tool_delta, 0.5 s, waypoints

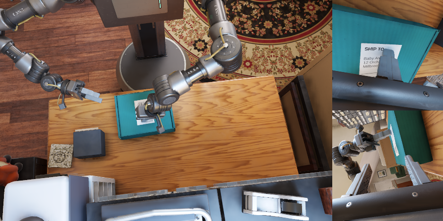R -323 1044 375, 94 13 -30, -12 99 4, 65. L -126 1080 286, -37 93 -6, -91 -38 -14, 0. Base. Camera 1160, -3 96 29, 100 3 0

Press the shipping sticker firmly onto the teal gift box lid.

R525477477494492499515 L500499502500500500500
